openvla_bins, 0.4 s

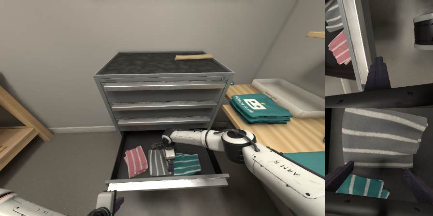R 39 340 719, 2 77 64, -14 -63 77, 127. L -188 416 485, 1 42 91, 5 91 -42, 0. Base. Head -3 40. Camera 1175, 0 -77 -64

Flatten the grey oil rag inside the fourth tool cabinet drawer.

128 127 127 128 128 128 253 128 128 130 128 128 128 0 128 128 128 128 128
